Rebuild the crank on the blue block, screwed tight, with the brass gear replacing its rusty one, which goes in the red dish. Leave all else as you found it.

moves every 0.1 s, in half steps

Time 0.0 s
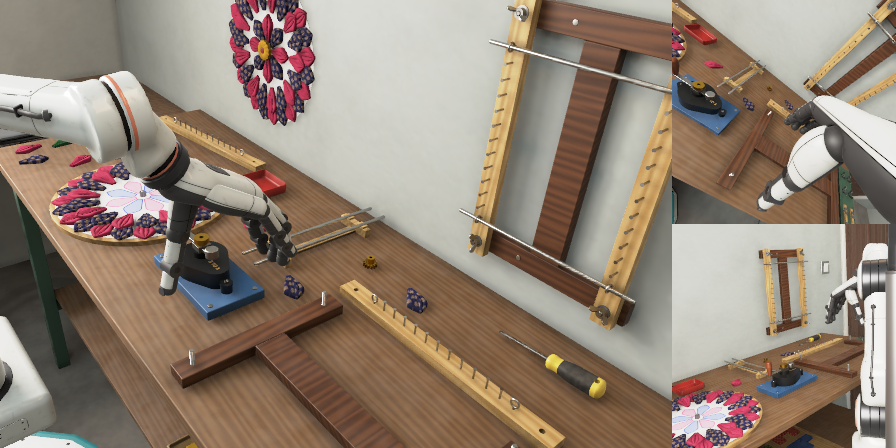C530 R465624431499600499576501565137t521485675i530648677m506649678r482650673l460647646e349576443

hold
R498494500
R498480500e500482500
R500462500e500464500
R500450500e500456500
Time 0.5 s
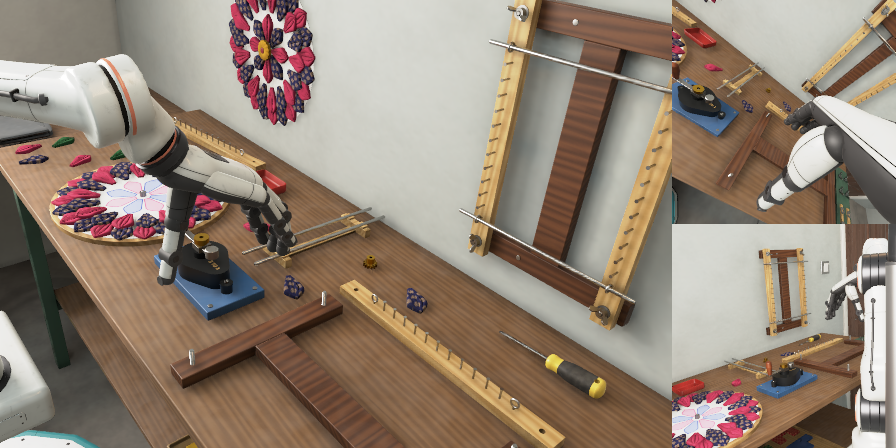C530 R465618431499600499576501565137t521485675i530648677m506649678r482650673l460647646e349572443

R500450502e502458500
R500456502e500460500
R498464500e500460500
R498478500e498466502
hold
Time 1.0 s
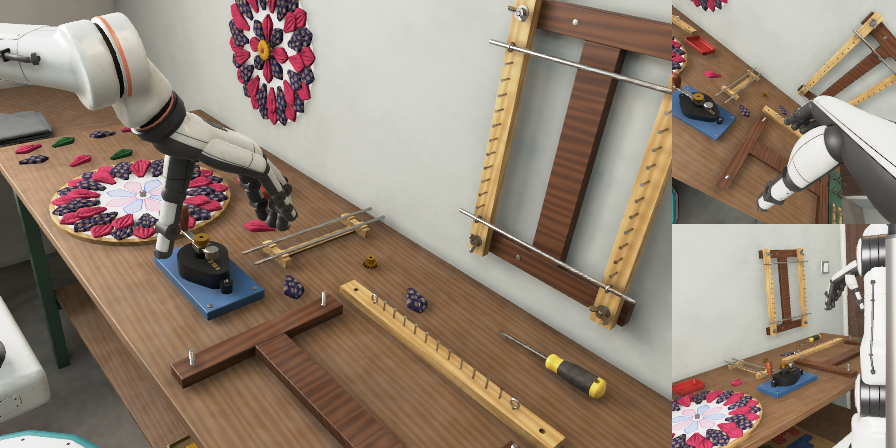C530 R465609431499600499576501565137t521484675i530648677m506649678r482650673l460647646e349561443

hold
hold
hold
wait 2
Ri501500500r500489502l500498501
Ri502500500m502500500r500447494l502472509
